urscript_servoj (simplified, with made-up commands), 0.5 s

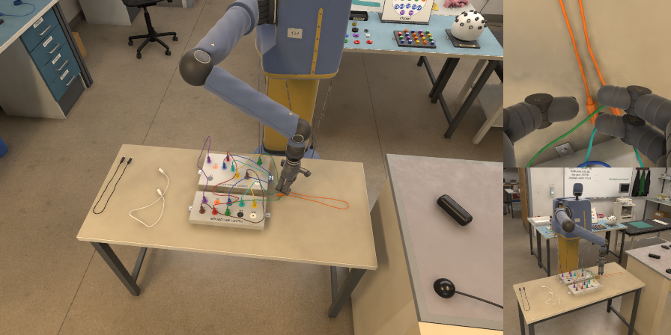R joints 96 23 -120 106 -64 -2 -157, 688 -77 43, -1 -3 -100, 84 -54 1, 16, tips 0 -20 159, 15 19 160, -15 19 159. Torso joints 728. Base. Camera 1591 -226 1249, -64 -1 -77, -1 100 0
servoj([1.6689, 0.4077, -2.0961, 1.8431, -1.1145, -0.0355, -2.7399])
rq_move(228)
set_thumb([0.000, -0.020, 0.159])
set_index([0.015, 0.019, 0.160])
set_middle([-0.015, 0.019, 0.159])
set_torso([0.728])
set_base([0.000, 0.000, 0.0000])

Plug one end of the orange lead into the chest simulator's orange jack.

servoj([1.6245, 0.4183, -2.1056, 1.8284, -1.0645, -0.0838, -2.7745])
rq_move(227)
set_thumb([0.000, -0.020, 0.158])
set_middle([-0.015, 0.019, 0.160])
set_base([0.000, 0.000, 0.0002])
